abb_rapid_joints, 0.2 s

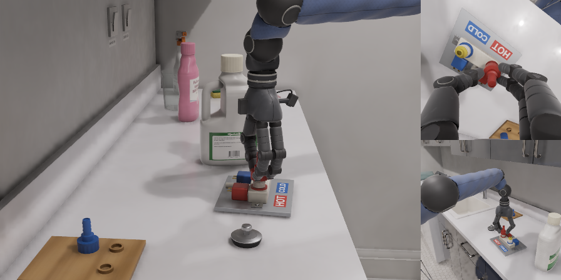R joints 136 41 -124 100 -84 31 11, 752 -331 87, 1 -1 -100, -64 77 -1, 27, tips 0 -25 176, 15 24 178, -15 24 178. Torso joints 494. Base. Camera 506 693 469, 31 -90 -29, -94 -33 0
MoveAbsJ [135.9,41.2,-124.2,99.9,-83.8,31.3,10.6], vmax, fine, tool0;
g_MoveTo 26.7;
Set_thumb [0.0,-25.1,176.3];
Set_index [15.2,24.4,177.7];
Set_middle [-15.2,23.8,177.7];
Set_torso [493.9];
Set_base [0.0,0.0,0.0];

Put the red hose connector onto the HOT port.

MoveAbsJ [135.7,41.3,-124.0,100.0,-84.1,31.3,34.6], vmax, fine, tool0;
g_MoveTo 12.0;
Set_thumb [0.0,-8.0,170.5];
Set_index [15.2,9.4,172.7];
Set_middle [-15.2,10.7,172.7];
Set_base [-0.1,-0.1,0.0];
